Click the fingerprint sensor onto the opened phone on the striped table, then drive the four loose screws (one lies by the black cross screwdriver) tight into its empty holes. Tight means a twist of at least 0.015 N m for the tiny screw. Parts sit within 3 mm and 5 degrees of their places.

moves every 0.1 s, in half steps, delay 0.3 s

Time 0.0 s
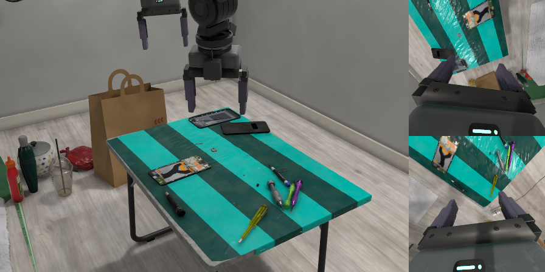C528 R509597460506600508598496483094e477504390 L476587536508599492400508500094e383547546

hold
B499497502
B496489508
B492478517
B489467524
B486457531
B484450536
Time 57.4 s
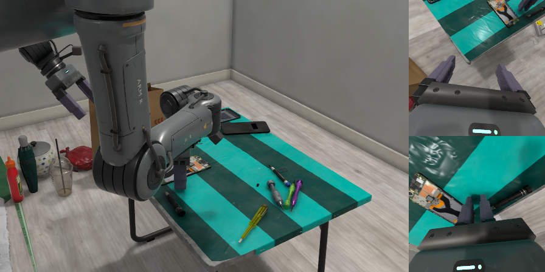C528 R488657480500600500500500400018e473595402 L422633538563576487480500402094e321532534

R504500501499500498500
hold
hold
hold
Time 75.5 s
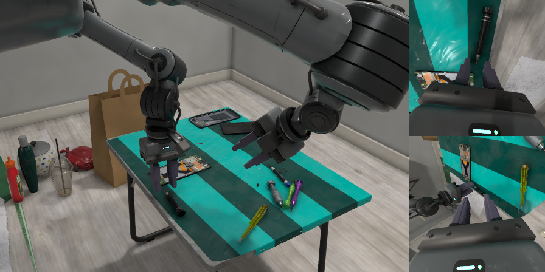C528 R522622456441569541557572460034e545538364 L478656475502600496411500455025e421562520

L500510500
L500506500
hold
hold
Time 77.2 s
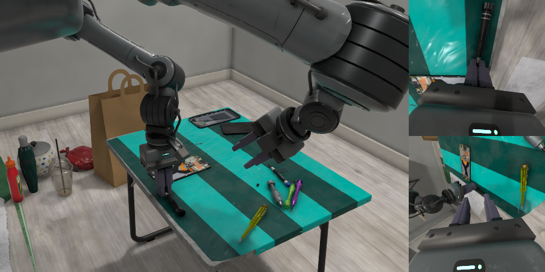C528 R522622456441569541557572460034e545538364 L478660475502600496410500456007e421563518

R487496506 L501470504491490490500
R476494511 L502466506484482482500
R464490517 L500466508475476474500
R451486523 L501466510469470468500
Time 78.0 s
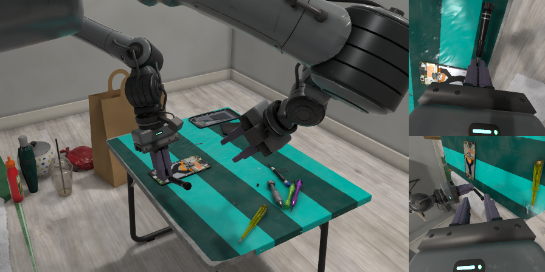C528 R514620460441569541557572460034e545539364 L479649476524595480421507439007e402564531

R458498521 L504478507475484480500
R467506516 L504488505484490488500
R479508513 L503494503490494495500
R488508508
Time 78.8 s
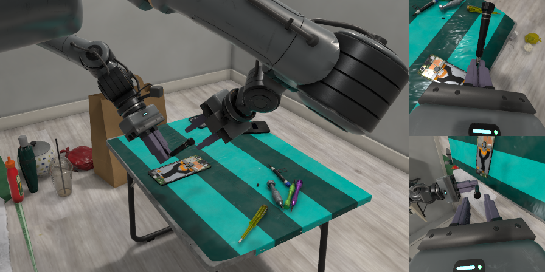C528 R497618468441569541557572460034e543547369 L480639480557572460443500418007e373567535

hold
R497504503500498500500
R492510507498498501497
R485518513499498502500
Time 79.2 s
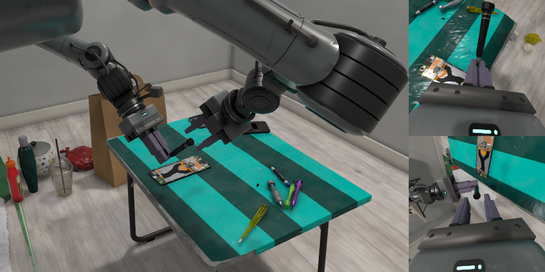C528 R496618468441569541557572460034e543547369 L480640480557572460443500418007e373567535

R478526517499498502500
R471534521
R468538525500498500500 L500500500
R465540523
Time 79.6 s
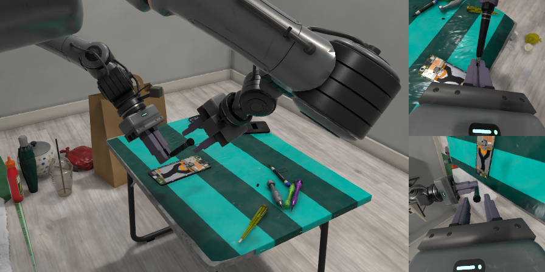C528 R494622470439569540556573461033e543550371 L480640480557572460443500418007e373567535

R465536521
R470532518
R479526513500500500497
R486518510
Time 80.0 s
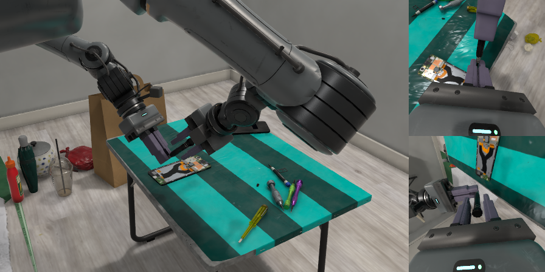C528 R487630476439569539557573461031e539558378 L480640480557572460443500418007e373567535

R492512507
R495506504
R496502501
R498502501
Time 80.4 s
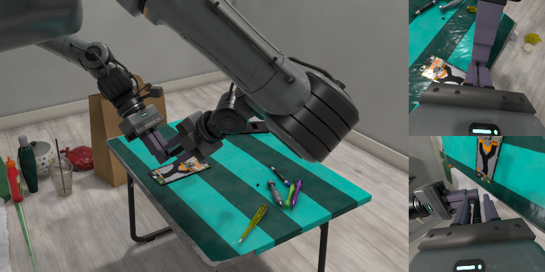C528 R482635478438569539556573461031e537563382 L480640480557572460443500418007e373567535

hold
hold
R500500500500500500472
hold
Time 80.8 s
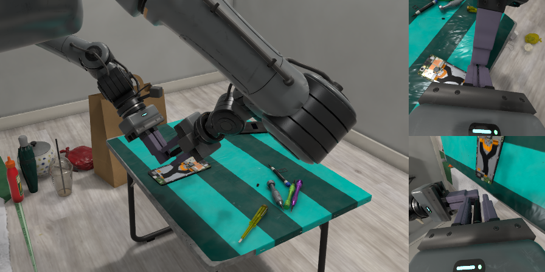C528 R481636479438569539557573461028e536564382 L480640480557572460443500418007e373567535

hold
hold
hold
hold
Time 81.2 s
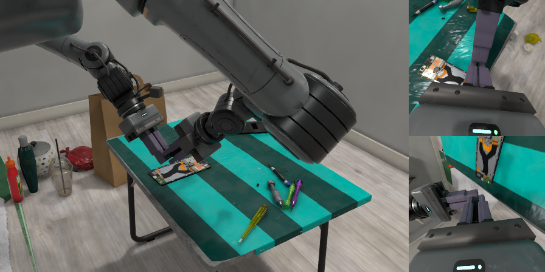C528 R482636479439569539557573461013e536564382 L480640480557572460443500418007e373567535

L500500500500500500515
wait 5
L498498501
L493492504
L485480511500500500504
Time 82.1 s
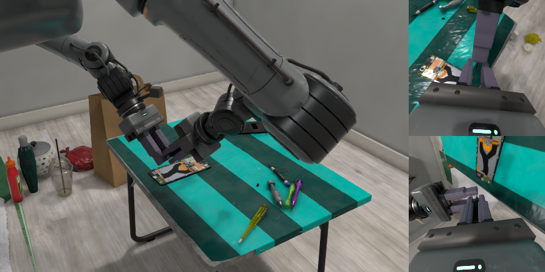C528 R481636479438569539557573461013e536564382 L480640480557572460443500418022e373567535

L476470518
L471464521500500500507
L469462520
L474468516
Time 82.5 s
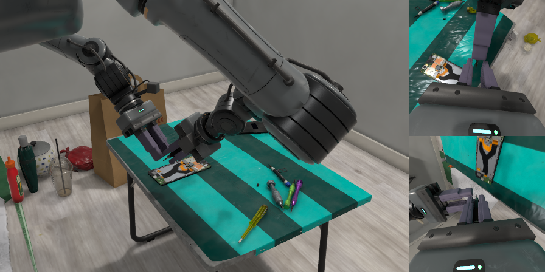C528 R482636479438569539557573461013e536564382 L477636482557572460443500418022e371565536

L483478512
L492488507
hold
hold
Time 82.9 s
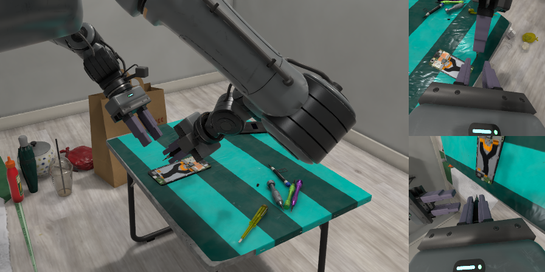C528 R481636479438568539556573461013e536564382 L471629486557572461443500418029e364560540

hold
B502502503
B506508513
B511517527
B517525541
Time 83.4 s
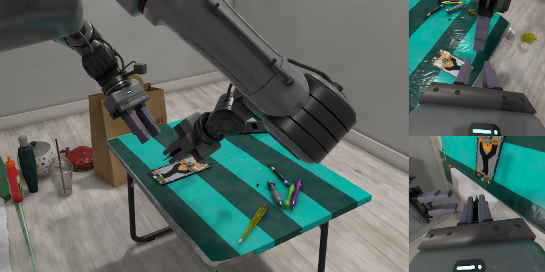C528 R481636479438569539557573461013e536564382 L471628486557572460443500418029e362559540

R492498515 B522532552
B525538561
L497498503 B527543568
B528544571
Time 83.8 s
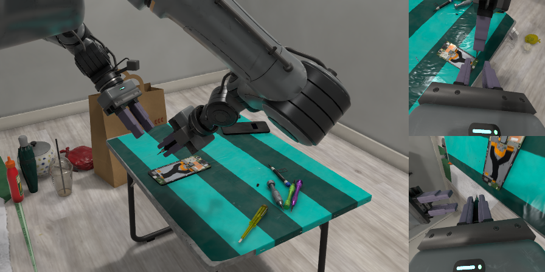C528 R475636490436569534559573465013e536564399 L464628497560572465449500414029e351559543

B528544571
B527542568
B525539562
B522533554
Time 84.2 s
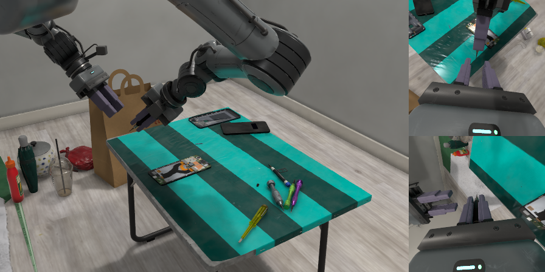C528 R452636522430569520565573478013e531564444 L440628526566572478468500405029e321559548

B518526544
B513519531
B507510517
hold
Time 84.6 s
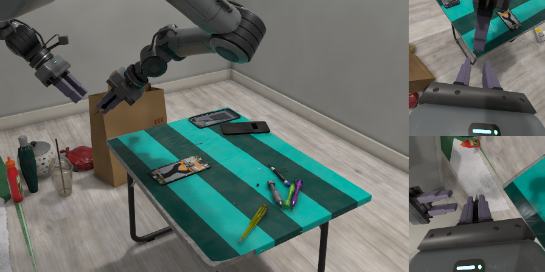C528 R424636547427568506568573492013e518564485 L411628548569572491487500401029e291559546

hold
hold
hold
hold
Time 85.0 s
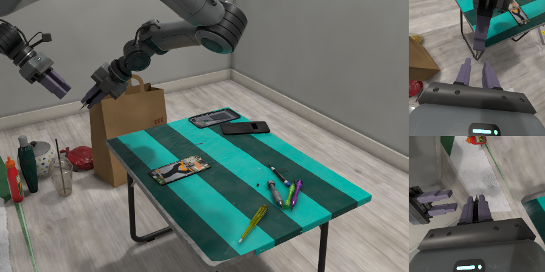C528 R414636553427568502568573496013e512564498 L401628554569572495493500400029e282559544

hold
hold
hold
hold
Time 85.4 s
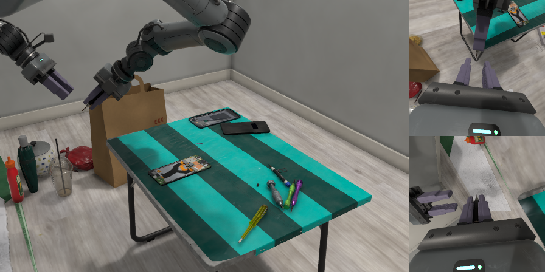C528 R416636552427568502568573496013e512564497 L402628553569572495493500400029e282559544

hold
R509502495501498498500
R525504486504496493500
R549506475507492488500
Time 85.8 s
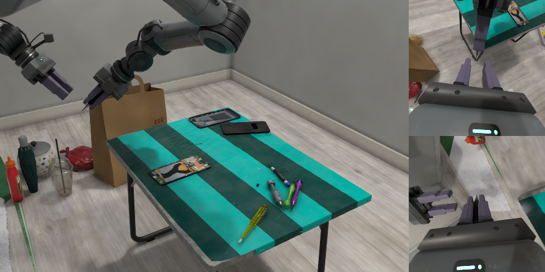C528 R416636552427569502568573496013e512564497 L403628553569572495493500400029e282559544

R569510464509488483500
R585512455512486478500
R594514450511484476500
R597514447511482474500
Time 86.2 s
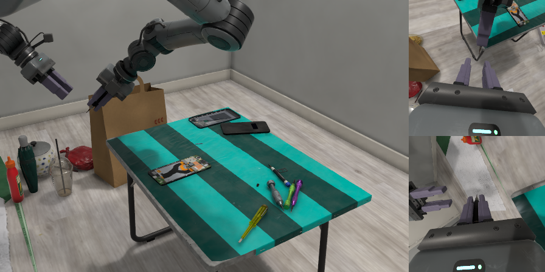C528 R421637549431572502572569500013e515561495 L402628553569572495493500400029e282559544

R597514447511482474500
R597514449509482474500
R598514451509482474500
R597514449509480474500
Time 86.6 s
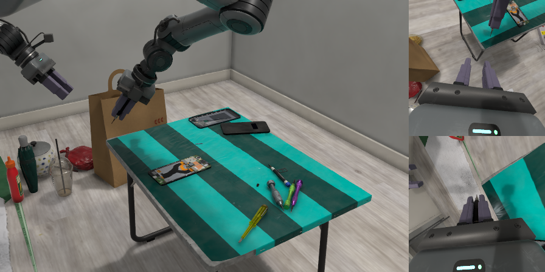C528 R442639539445584501583554515013e524549487 L402628553569572495493500400029e282559544

R595512450507480475500
R597512449505480475500
R597512449504480474500
R597512449504480474500
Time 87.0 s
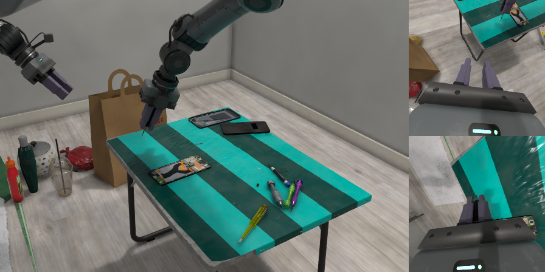C528 R463643527463593501588535531013e530536480 L402628553569572495493500400029e282559544

R597512449503478474500
R590512453503480476500
R581512458502482479500
R562512469501488483500
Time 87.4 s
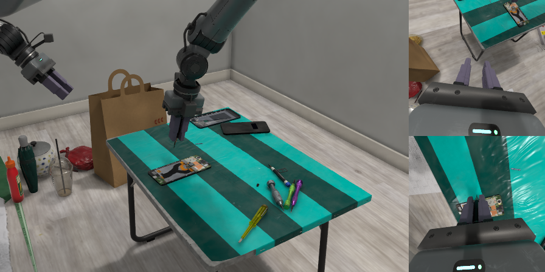C528 R485645516482598500587516546013e533524475 L402628553569572495493500400029e282559544

R540512479501492489500
R519508492
R504506499
hold
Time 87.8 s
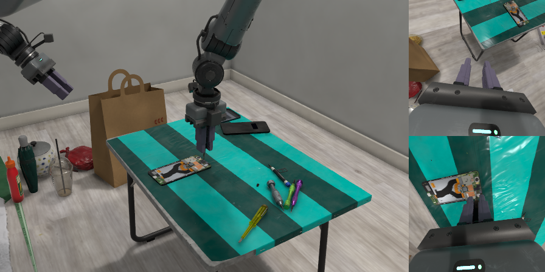C528 R503648506498600500582502557013e534517473 L402628553569572495493500400029e282559544

hold
hold
hold
R500500500
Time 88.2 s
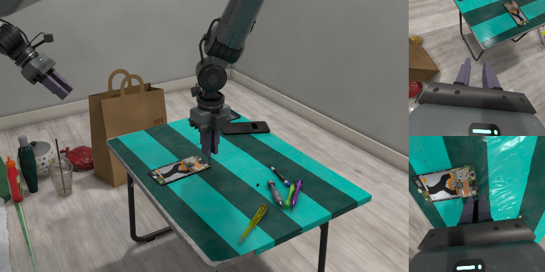C528 R505649505500600500581500559013e534517473 L402628553569572495493500400029e282559544

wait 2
R502500499499472498500
R504500499499444498500
R502500499500436500500
R501500502501436502500
R501502502500434500500
R500502500500440500500
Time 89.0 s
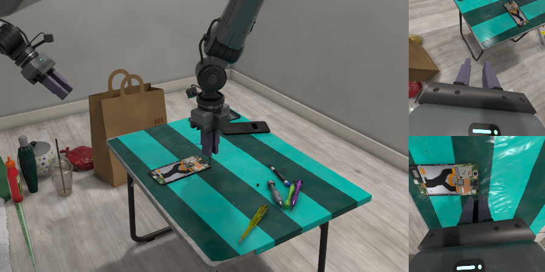C528 R506649505500600500566500575013e534517473 L402628553569572495493500400029e282559544

R500502500500464500500
R500504500500488500500
R500506500
R500506500
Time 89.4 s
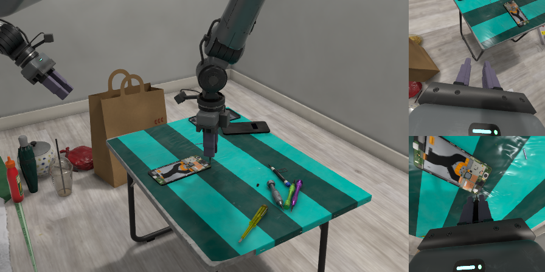C528 R506650505500600500524500597013e534517473 L402628553569572495493500400029e282559544

hold
hold
hold
hold
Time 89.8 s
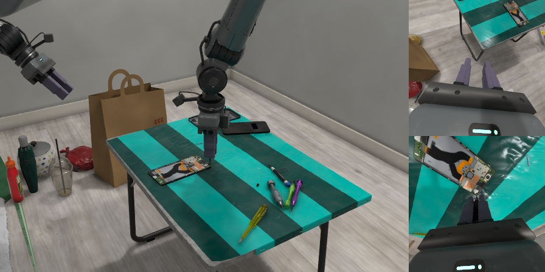C528 R506651505500600500519500598013e534518473 L402628553569572495493500400029e282559544

hold
R500500500
R500498500
R499498498
R501498498
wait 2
R499502502
R499506502
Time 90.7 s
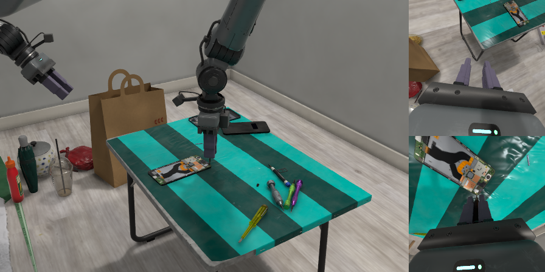C528 R506650505500600500519500598013e534518473 L402628553569572495493500400029e282559544

hold
hold
hold
hold
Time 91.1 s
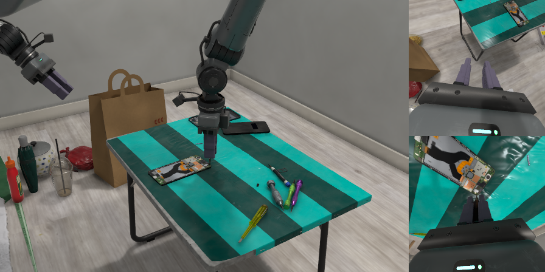C528 R506651505500600500519500598013e534518473 L402628553569572495493500400029e282559544

hold
R500506500
R500508500500502500500
R500510500500514500500
R500510500500528500500
R500510500499538498500
R500510500499548498500
R500510500502568499500
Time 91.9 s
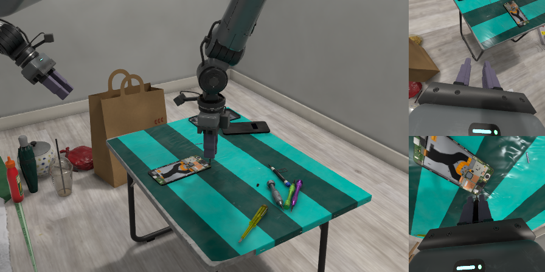C528 R506651505499600500526500597013e534518473 L403628553569572495493500400029e282559544

R499510498502586499500
R499510498499600498500
R500510500499610498500
R499510498500614500500
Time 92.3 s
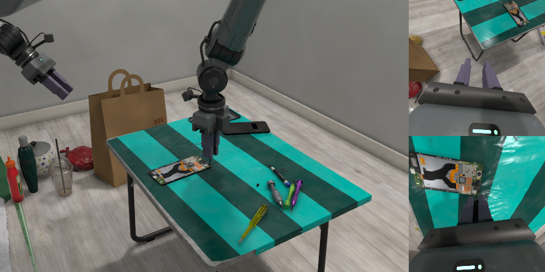C528 R506651505499600500565500576013e534518473 L403628553569572495493500400029e282559544

R499510498500616500500
R499510498499616498500
R499510498499612498500
R499510498500598500500
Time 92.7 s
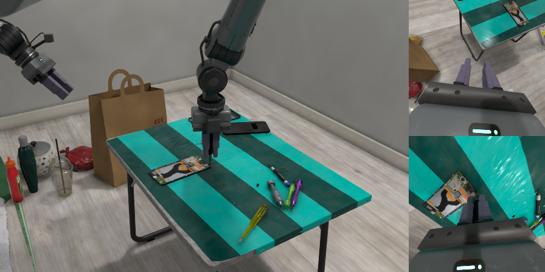C528 R506651505499600500600501504013e534518473 L403628553569572495493500400029e282559544

R499510498500580500500
R499510498500548500500
hold
hold
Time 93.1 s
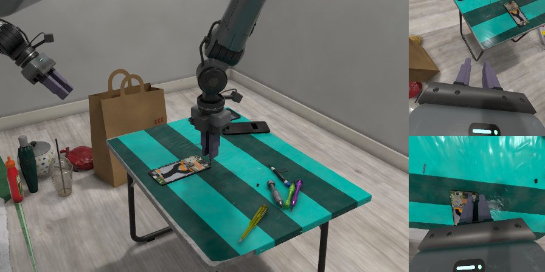C528 R506651505499600500573501432013e534518473 L403628553569572495493500400029e282559544

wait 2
R499506498
R499504498499498498500
R500500500499486498500
R500494500498472501500
R500492500498450501500
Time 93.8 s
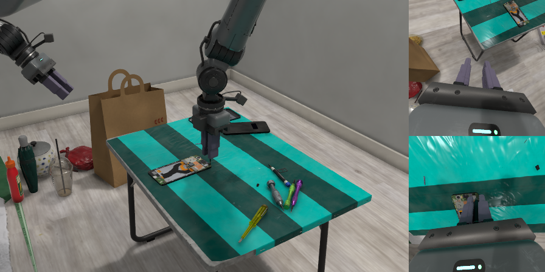C528 R506651505499600501564501423013e534518473 L402628553569572495493500400029e282559544

R502492501500430500500
R501494502502416499500
R500496500500408500500
R499498498500404500500
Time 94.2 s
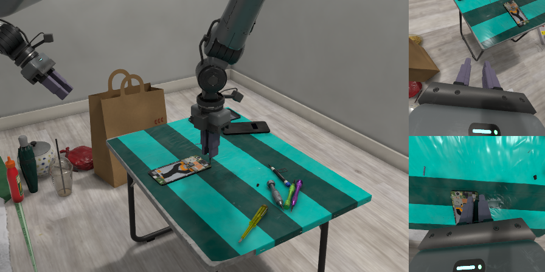C528 R505650505500600499579500439013e534517473 L402628553569572495493500400029e282559544

R500498500500402500500
R500498500500402500500
R500496500500404500500
R500496500500404500500
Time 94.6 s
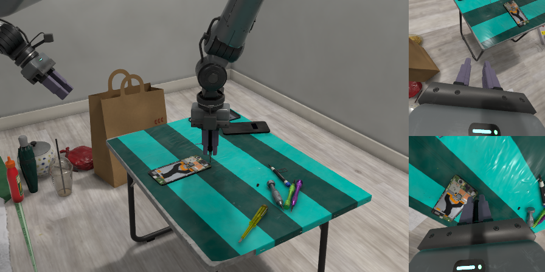C528 R506649505500600500600500504013e534516473 L402628553569572495493500400029e282559544

R500498500500406500500
R500500500500416500500
R500502500500428500500
R500506500500450500500
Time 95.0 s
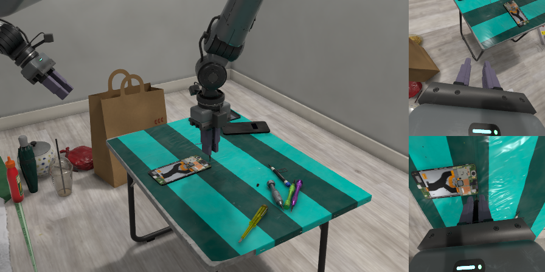C528 R506648505500600500571500571013e534516473 L402628553569572495493500400029e282559544

R500508500500470500500
R500506500500486500500
R500504500
hold
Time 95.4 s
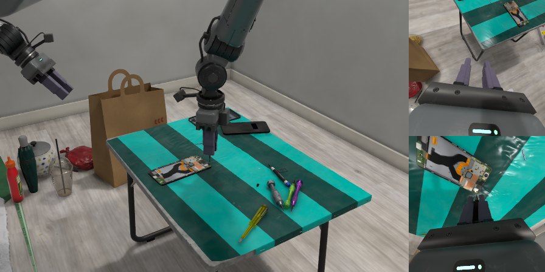C528 R506649505500600500525500597013e534516473 L402628553569572495493500400029e282559544

hold
hold
hold
hold
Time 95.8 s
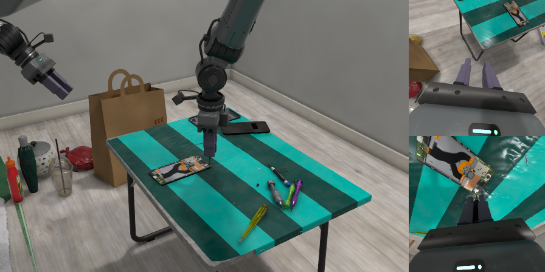C528 R506650505500600500519500598013e534517473 L402628553569572495493500400029e282559544

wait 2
R502502501
R502504501
R502504499
R500504500
R500504500
R500506500
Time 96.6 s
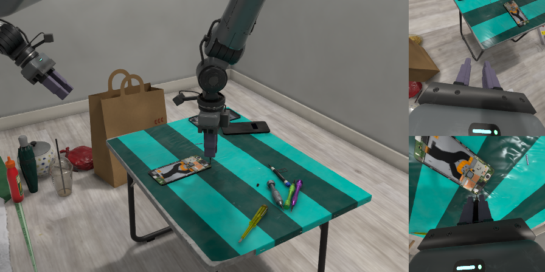C528 R506650505500600500519500598013e534517473 L402628553569572495493500400029e282559544

hold
hold
hold
hold
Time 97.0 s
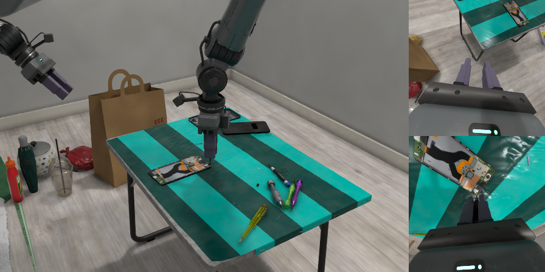C528 R506651505500600500519500598013e534518473 L402628553569572495493500400029e282559544

hold
R500500500
R500498500
R499498498
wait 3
R501502502
R501504502
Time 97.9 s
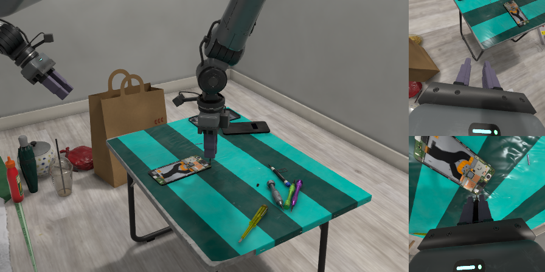C528 R506650505500600500519500598013e534518473 L402628553569572495493500400029e282559544

R500504500
hold
hold
hold
hold
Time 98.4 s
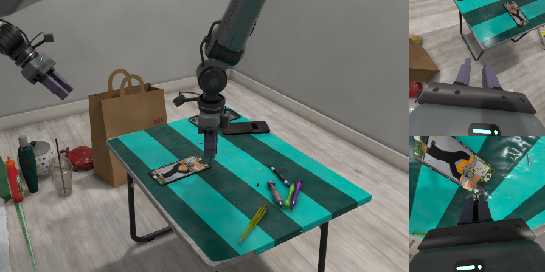C528 R506651505500600500519500598013e534518473 L402628553569572495493500400029e282559544

R500506500
R500508500500502500500
R500510500500514500500
R500510500500528500500
R500510500500540500500
R500510500499550498500
R498510501499566498500
